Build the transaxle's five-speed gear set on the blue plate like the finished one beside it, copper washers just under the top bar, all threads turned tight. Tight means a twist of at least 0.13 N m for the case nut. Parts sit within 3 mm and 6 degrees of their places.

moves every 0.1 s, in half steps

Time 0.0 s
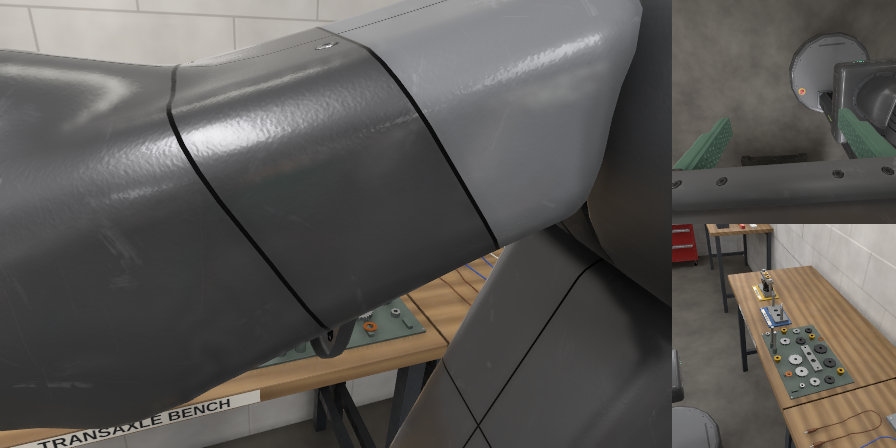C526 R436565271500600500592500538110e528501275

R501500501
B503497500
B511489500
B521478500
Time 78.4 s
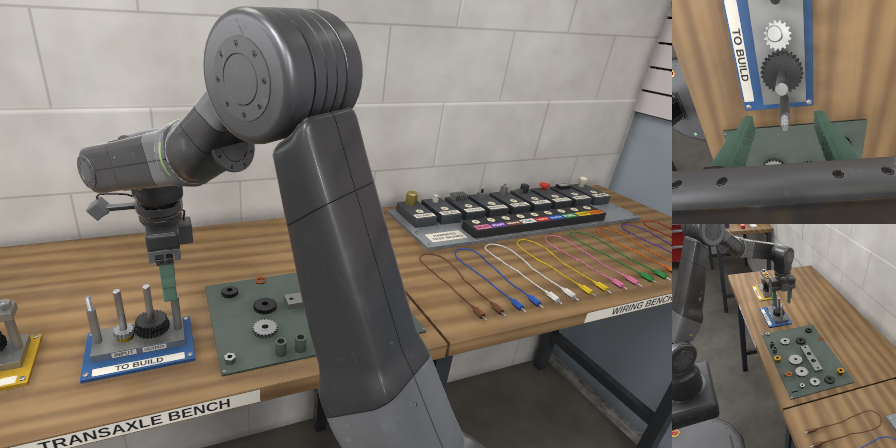C526 R442613406500600500464500593061e495513343

R604500535
R605504536500500500488
R605506536
R604508535
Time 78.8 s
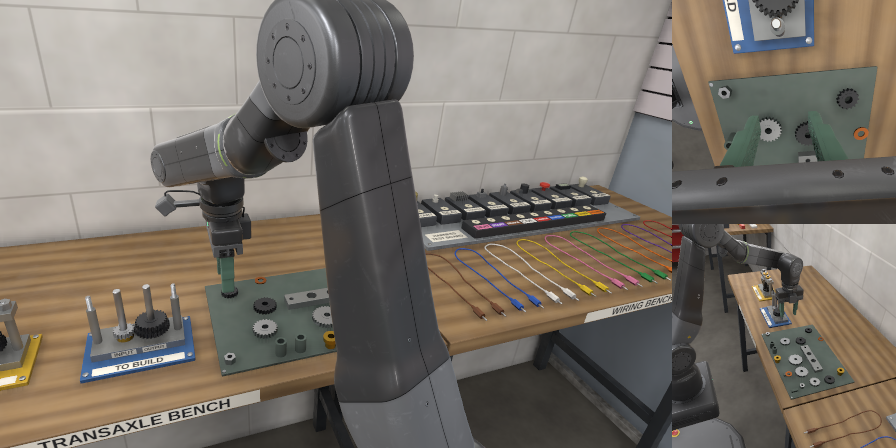C526 R464614414499600500464500593049e505510344

R604510535
R602512536
R602514536
R601514535
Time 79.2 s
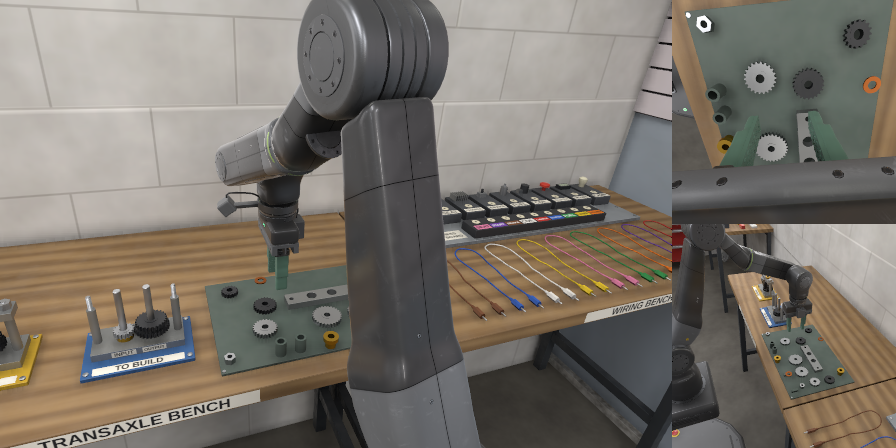C526 R486617422499600500464500593049e512509348

R602516533
R602518533
R601518535
R601518535
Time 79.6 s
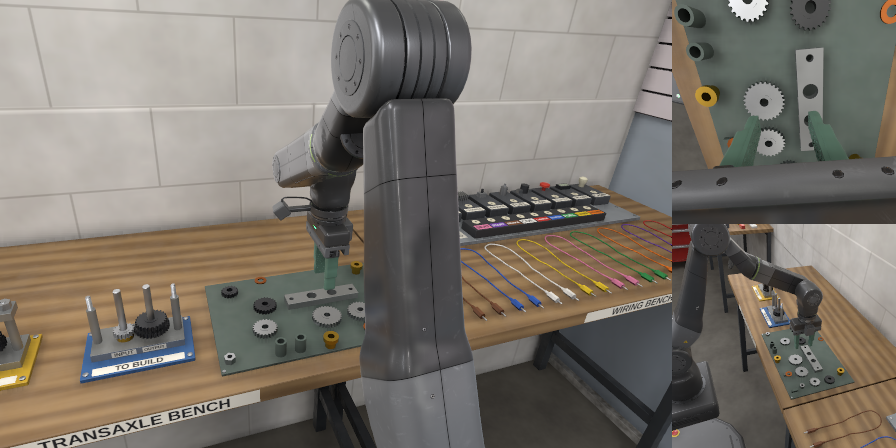C526 R508621430499600500464500593049e519510353

R601520535
R599524534
R598526532
R592528530
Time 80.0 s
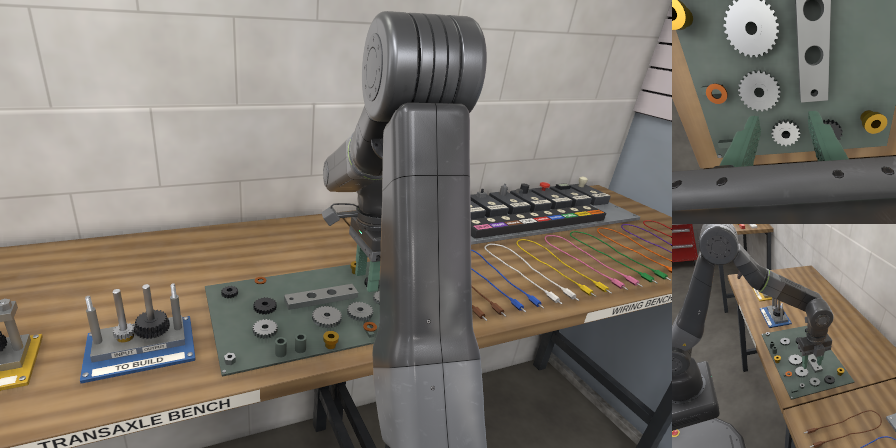C526 R529627437499600500464500593049e525513362

R569528522
R543524515
R520512505
R507504498
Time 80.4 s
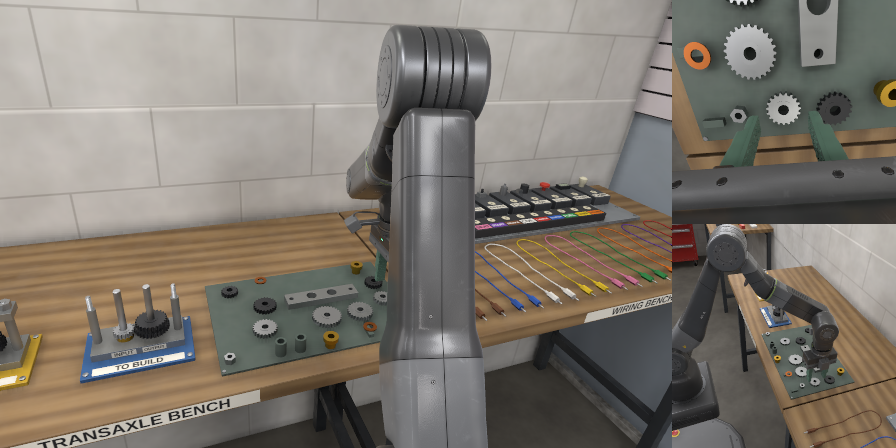C526 R537631440499600500464500593049e529515367

R500498497
hold
hold
hold
R497498497
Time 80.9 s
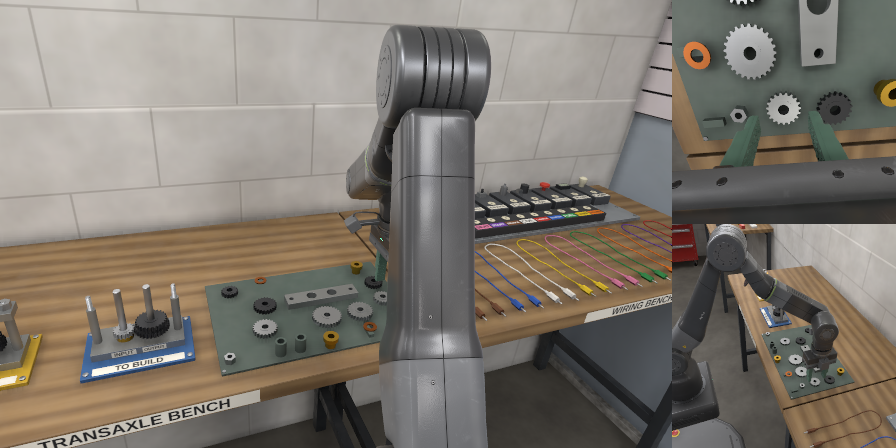C526 R537631440500600500464500593049e529515368

R496500496
hold
hold
hold
R497514497
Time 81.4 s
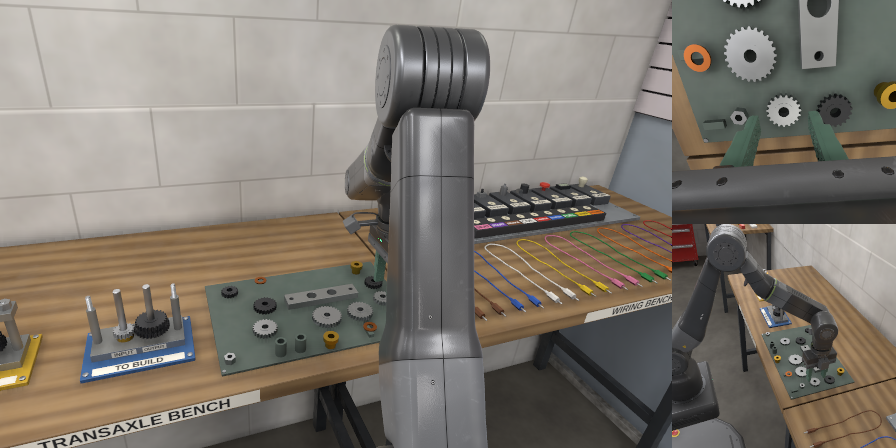C526 R537631440500600500464500593049e529515367

R496530496
R497534497
R500526497
R500514497
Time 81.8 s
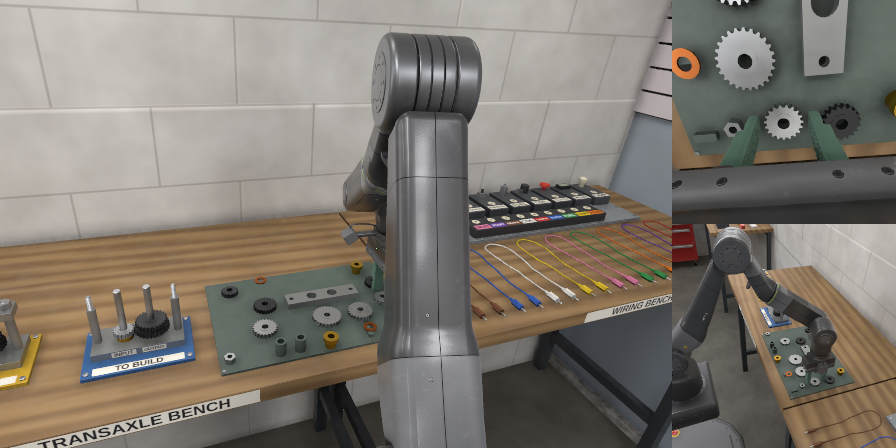C526 R536638440500600500464500593049e528518371

hold
hold
R500498497500500500460
R501498499500500500460
R501498499500500500460
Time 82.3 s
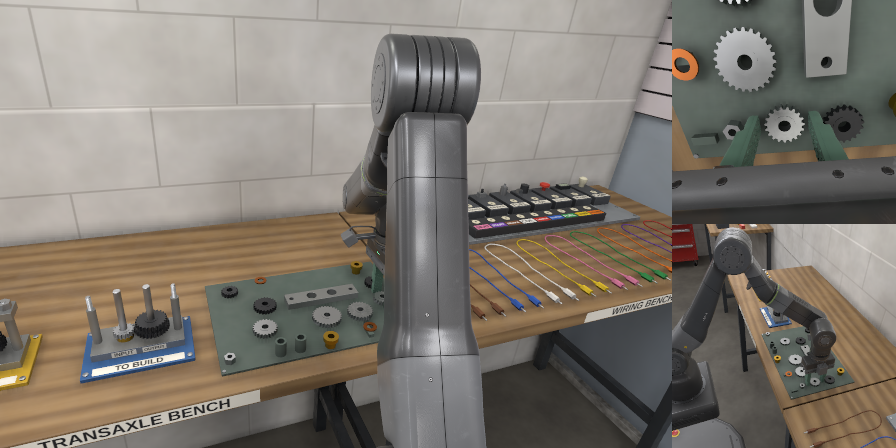C526 R536638440500600500464500593043e528518371

R500498497500500500460
R500498497500500500490
R499498499500500500490
R499498499501500499490
hold
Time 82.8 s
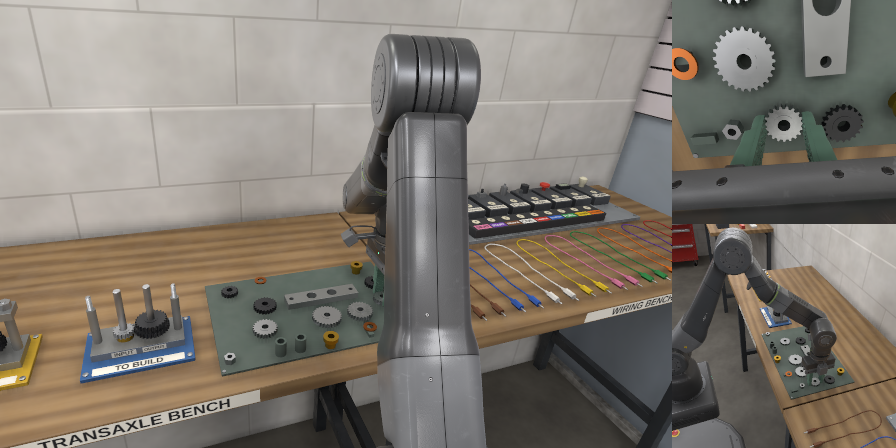C526 R536638440500600500464500593036e528518371

hold
hold
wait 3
R497478497
R491458495
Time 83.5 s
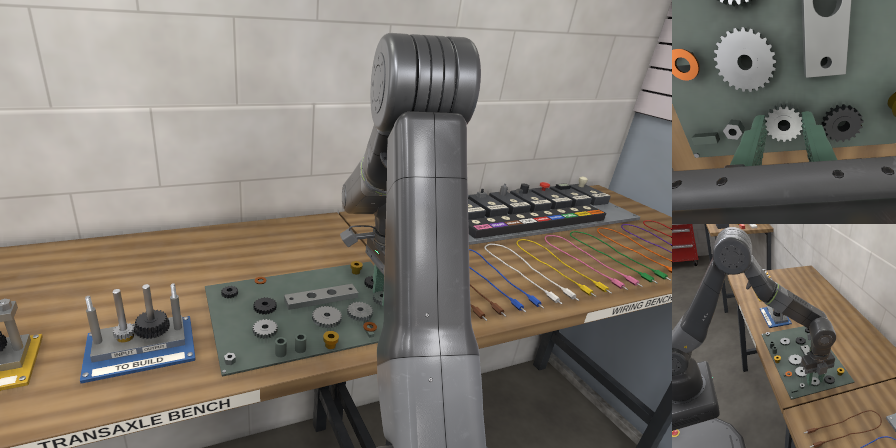C526 R536637440500600500464500593036e528517370

R471446487
R447446478
R422448470499500501500
R409454463
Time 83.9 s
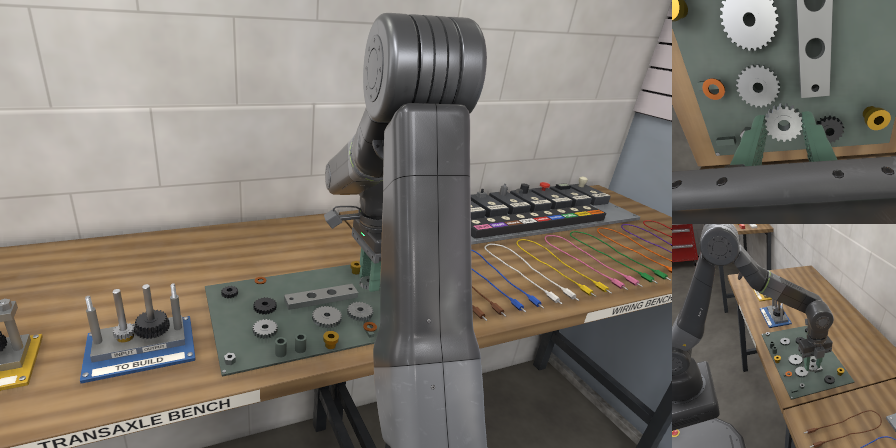C526 R526626436500600500464500593036e525512361

R402460462
R401462464
R399466462
R399470462
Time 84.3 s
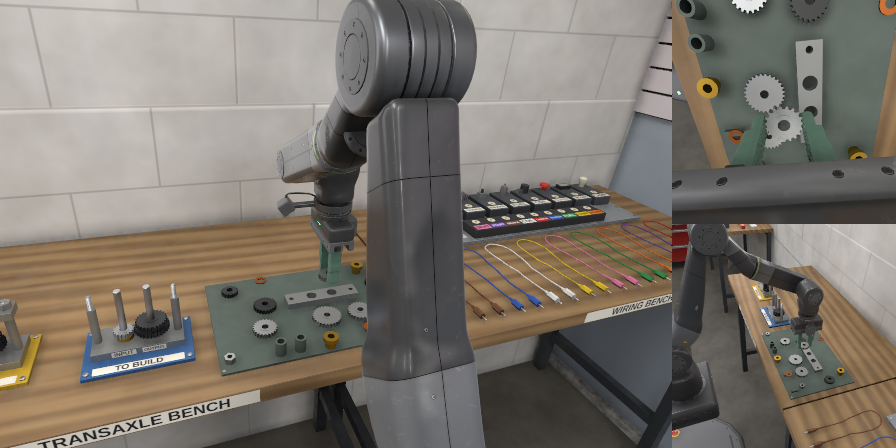C526 R504618428500600500464500593036e519509352

R398472461
R398472461
R398474461
R400478461
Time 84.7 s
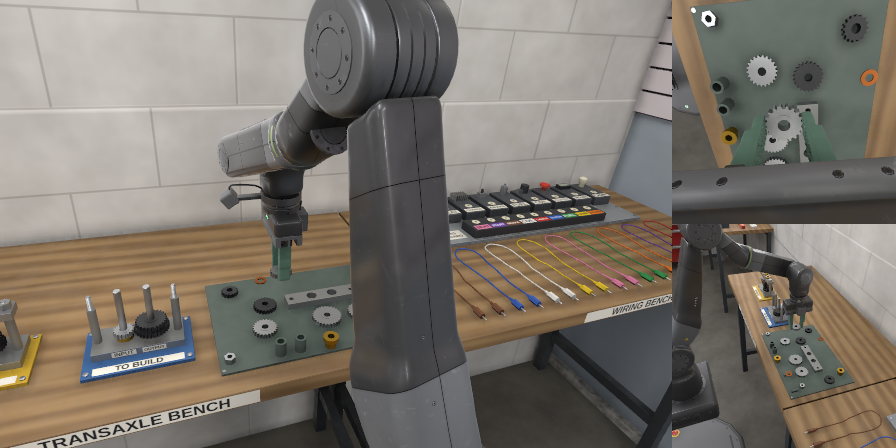C526 R482612420500600500465500593036e513508346

R399478462
R398480461
R398480461
R398482461
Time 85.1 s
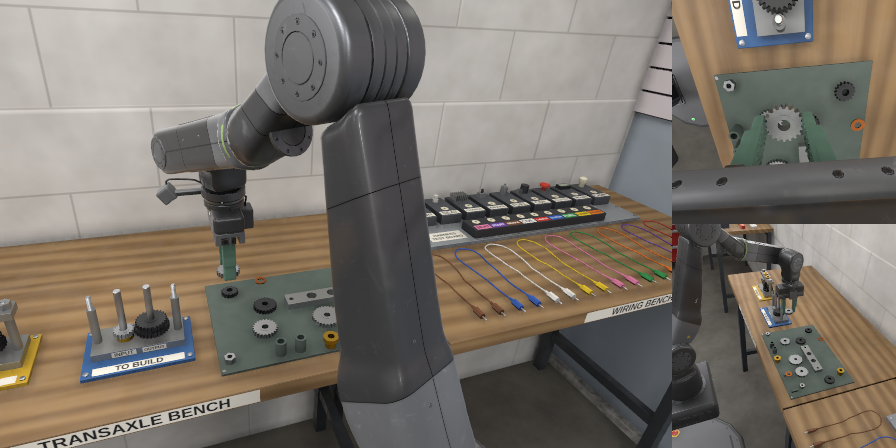C526 R460608412500600500465500593036e506509342

R398484461
R398486461
R398488461
R400492461
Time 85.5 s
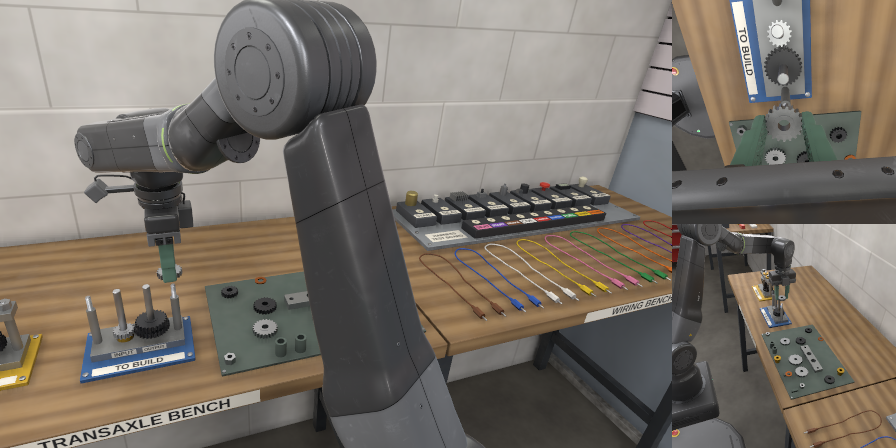C526 R437605404500600500465500593036e496512341

R411496465
R422502470
R451512480
R478516491
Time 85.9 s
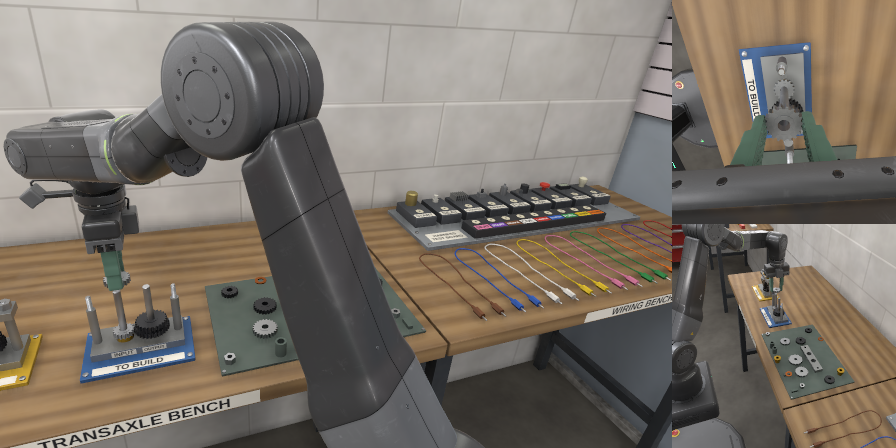C526 R420607397500600500464500593036e486516341

R497510497
hold
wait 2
R503498500
hold
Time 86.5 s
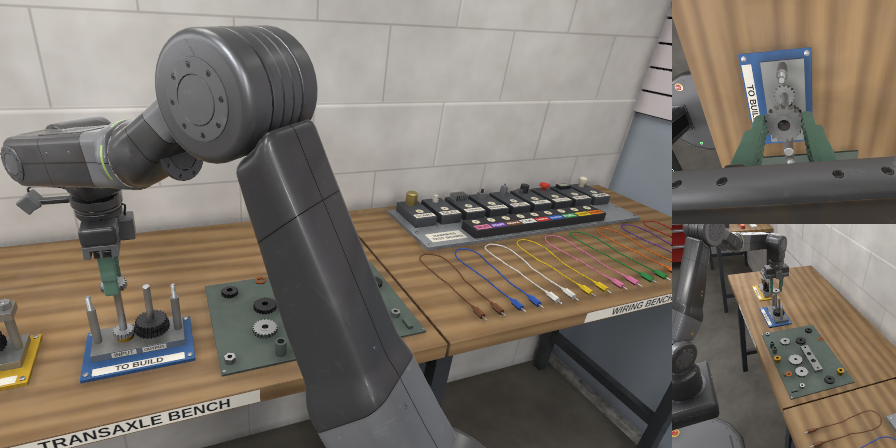C526 R419608397500600500464500593036e486517341

R507496501
R507496501
hold
R503498500
hold
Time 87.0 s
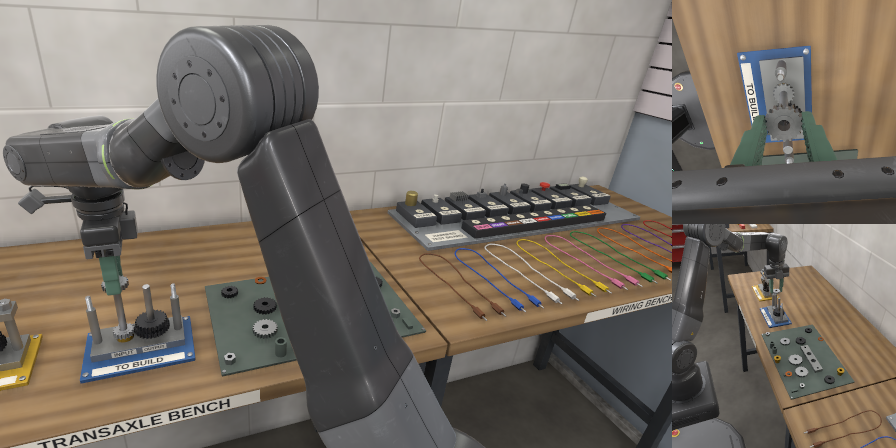C526 R420608398500600500464500593036e486517341

hold
R504504498
R504514498
R501512499
hold
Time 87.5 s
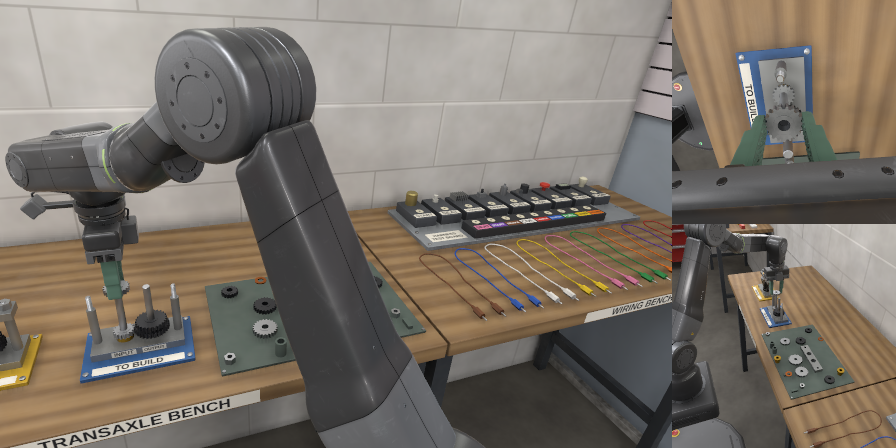C526 R420610398500600500464500593036e485517341

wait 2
R504498498
hold
R504512498
R503532500
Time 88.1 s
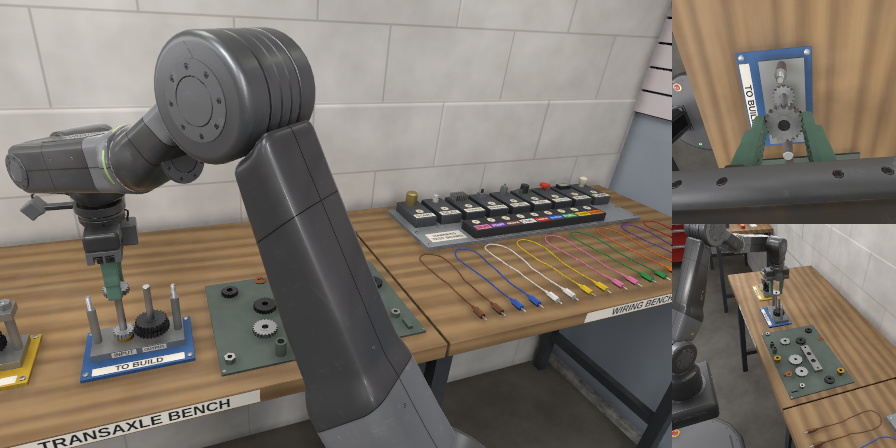C526 R420612397500600500464500593036e485517341

R501548499
R501554499
R503554500
R503550500
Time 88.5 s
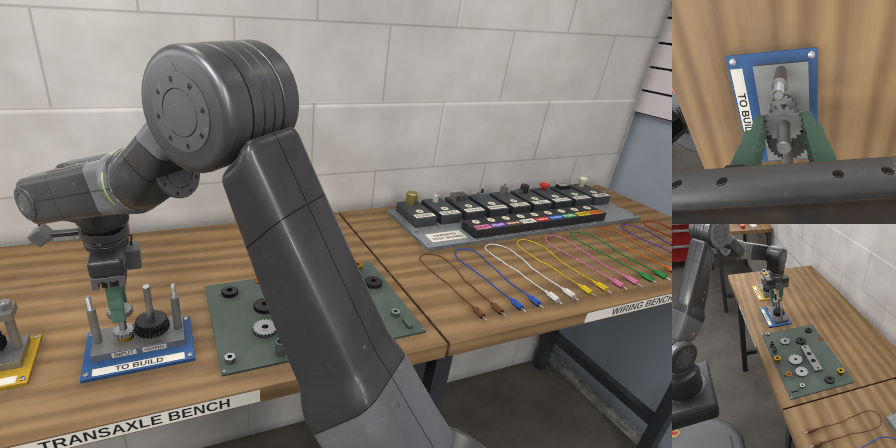C526 R420623398500600500464500593036e481520344

R504538498
R503524497
R501510499
hold
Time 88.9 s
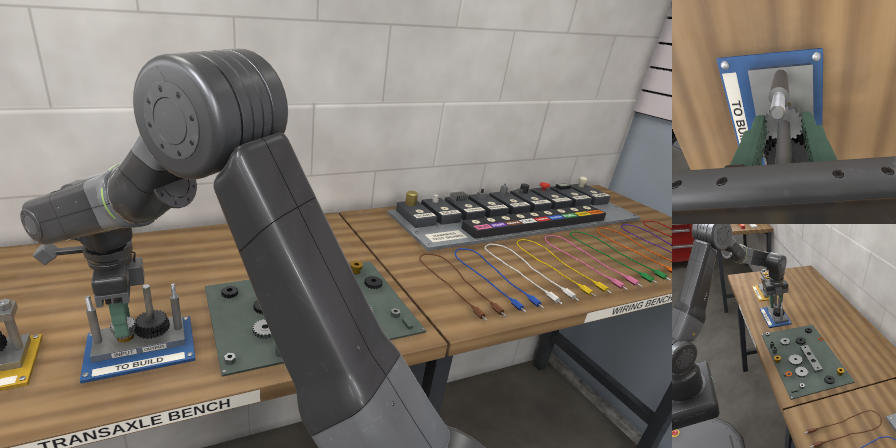C526 R420630397500600500464500593036e479522345

R503498500
hold
hold
R504498498500500500513
hold
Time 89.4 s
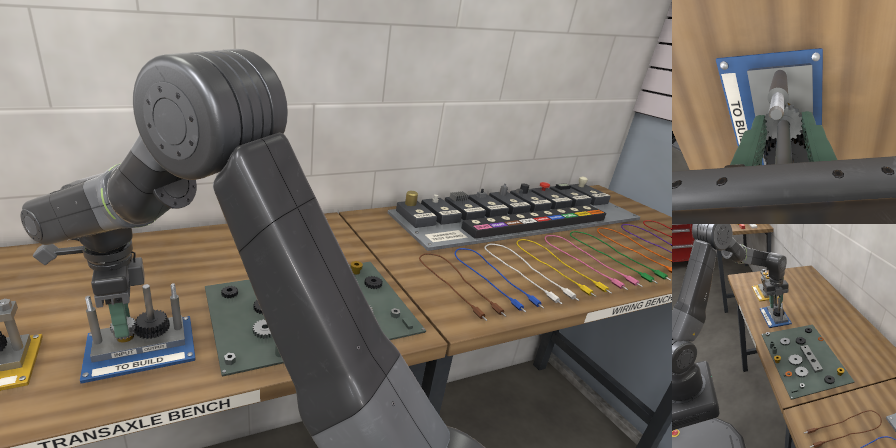C526 R420630398500600500464500593036e479522345

hold
R501498499
hold
hold
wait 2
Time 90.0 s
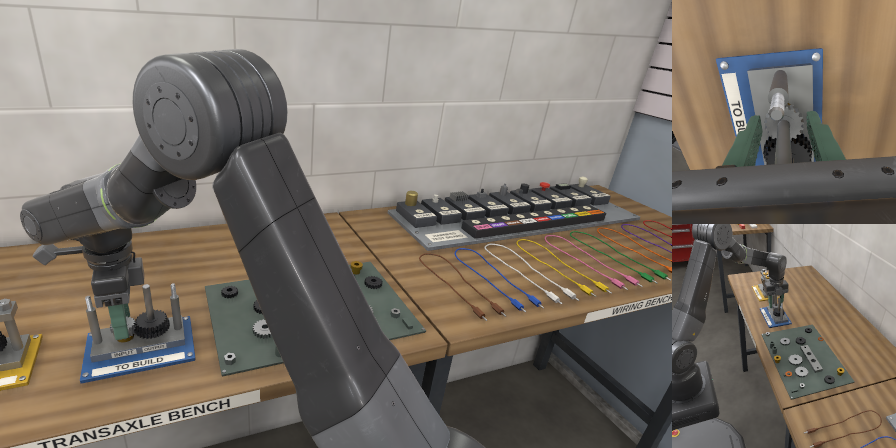C526 R420630397500600500464500593046e479522345

hold
hold
R503472500
R503444500
R506416500
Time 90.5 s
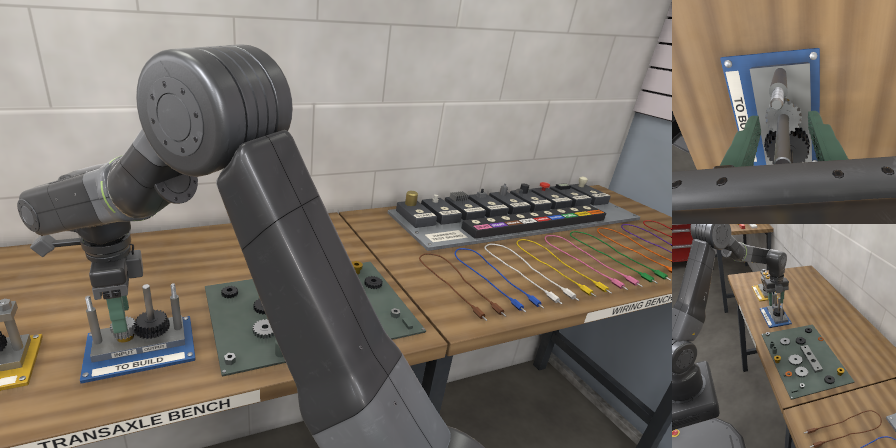C526 R420624398500600500464500593049e481520344

R510406501
R523418510
R541442521
R565468535
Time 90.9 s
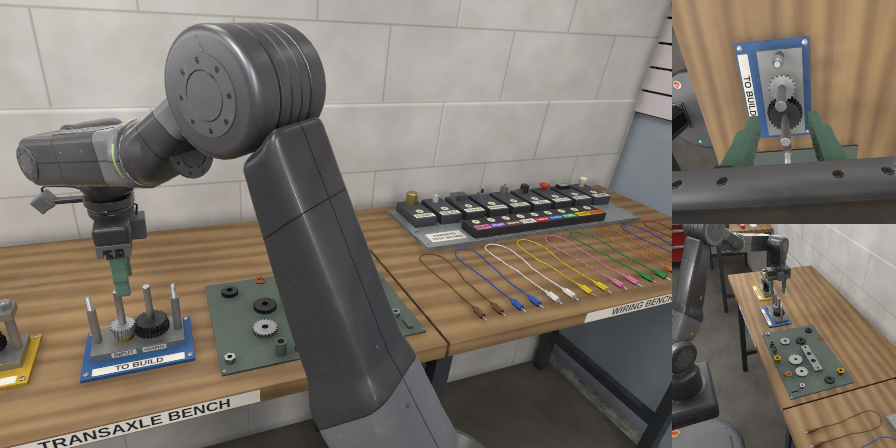C526 R424608400500600500464500593049e488515342

R583486543500500500506
R594508548
R597522551
R597534551
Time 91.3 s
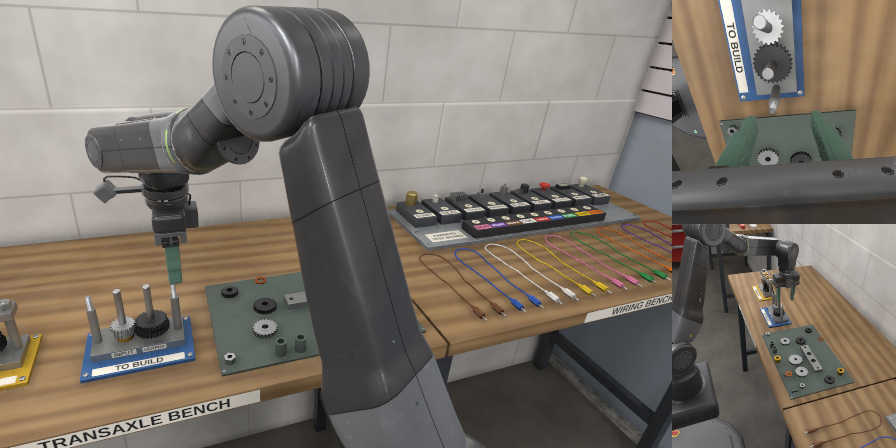C526 R443609410500600500464500593055e497513345

R596540549
R593546547
R590550547
R586556546
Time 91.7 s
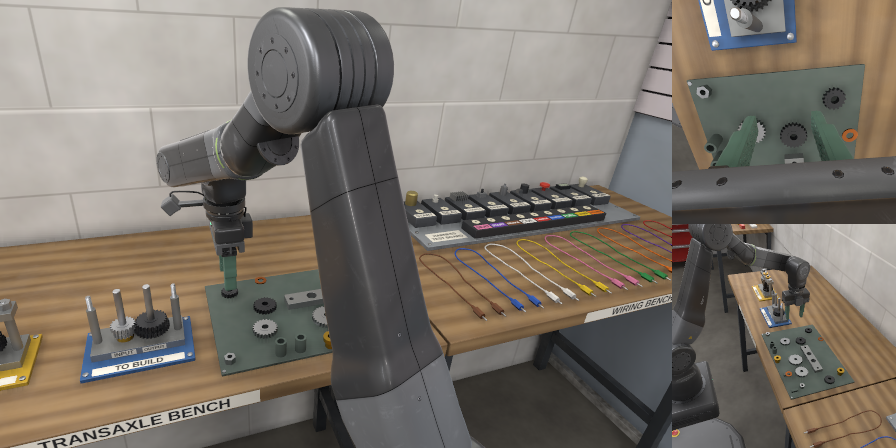C526 R463618421499600500464500593055e502513351

R581560542
R562554530
R539542517
R517522508
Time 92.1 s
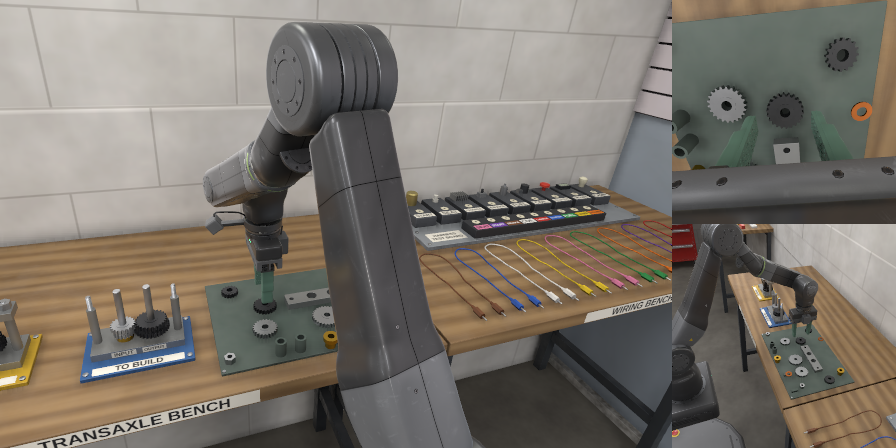C526 R476630428499600500464500593055e504516359

hold
R501500499
hold
R501502499
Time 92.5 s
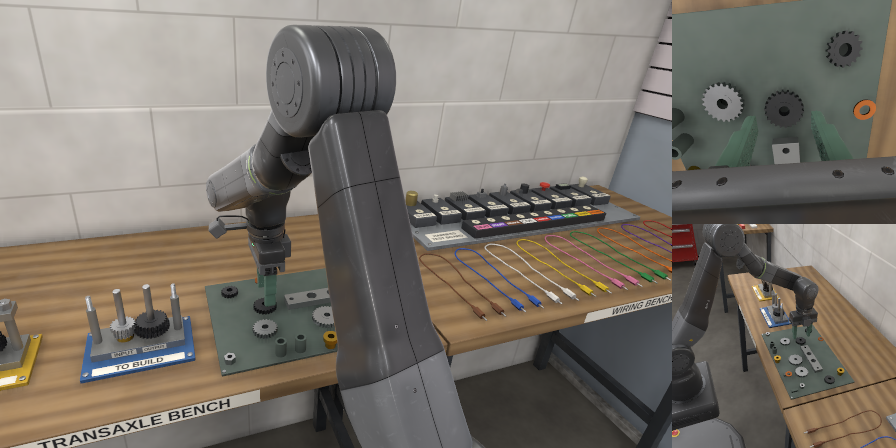C526 R477631428500600500464500593055e504516360

R499514499
R499528499
R500532497
R500526497
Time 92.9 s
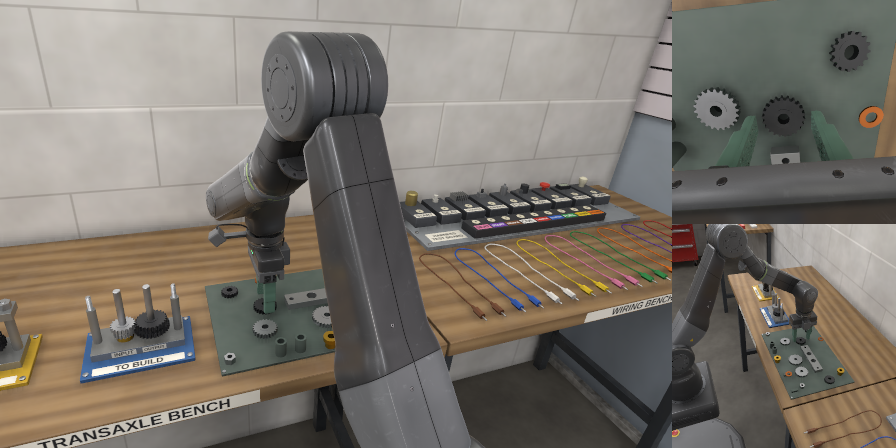C526 R477636428500600500464500593055e502518362

R501514499
R501504499
hold
R501498499500500500460
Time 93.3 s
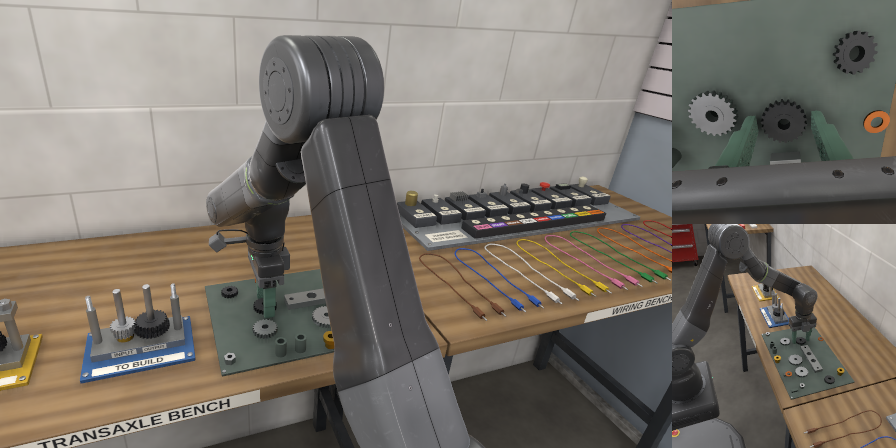C526 R476638428500600500464500593055e501519363

R501498499500500500460
R501498499500500500460
R501498499500500500460
R501498499500500500490
R501498499500500500490
R501498499500500500490
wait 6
R500498497
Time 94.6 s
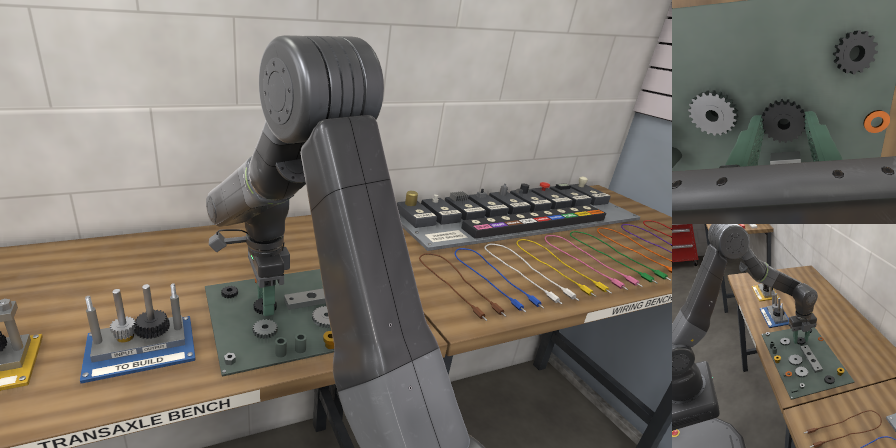C526 R477638428500600500464500593042e501519363

hold
hold
hold
R499476499
R497452497
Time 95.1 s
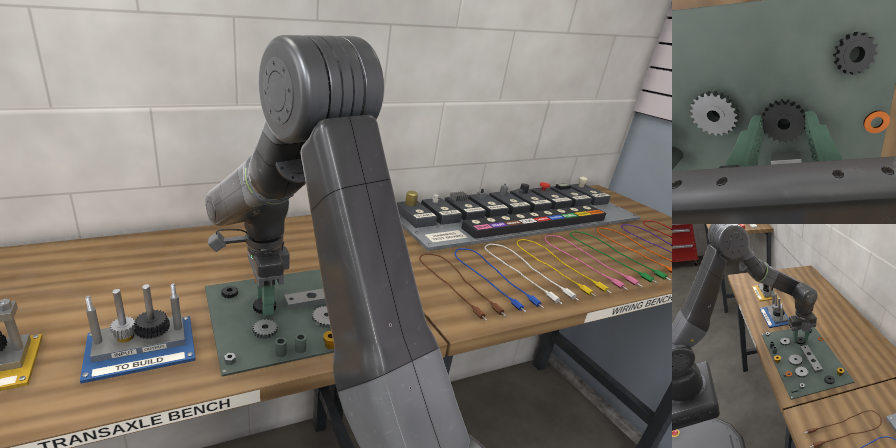C526 R476637428500600500464500593042e502518362

R485428489
R471414482
R456414471
R443422464
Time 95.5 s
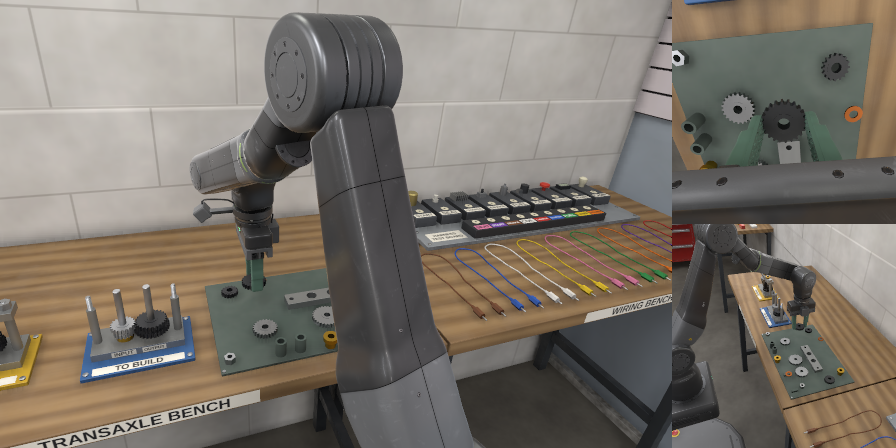C526 R470620425500600500464500593042e504513353

R430436458
R423446454
R420456451
R417462449
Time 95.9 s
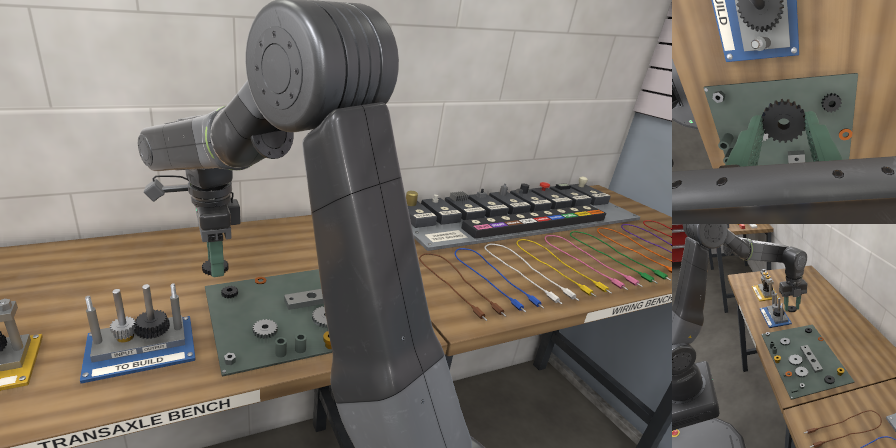C526 R454608415500600500464500593042e502511346

R414472449
R414480449
R426494454
R440506462
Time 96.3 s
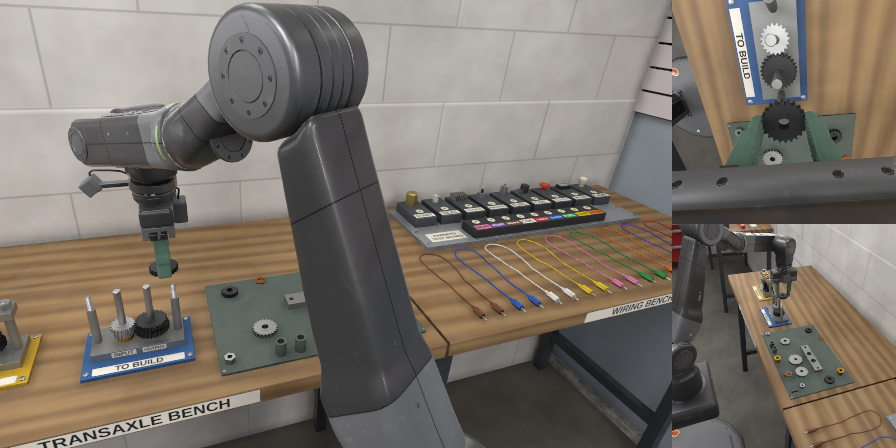C526 R436604405501600500464500593042e495512342

R464514478
R485518489501500501500
R500514497
hold
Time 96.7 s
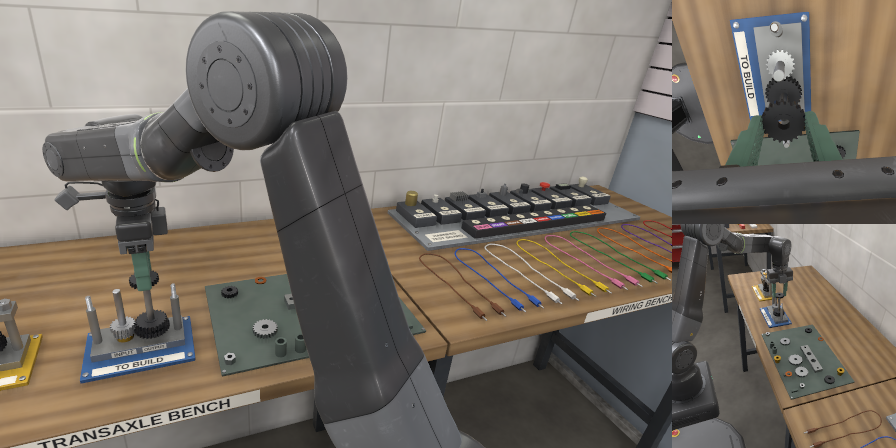C526 R431608402500600500465500593042e492514341

hold
hold
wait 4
R504506498
R504512498
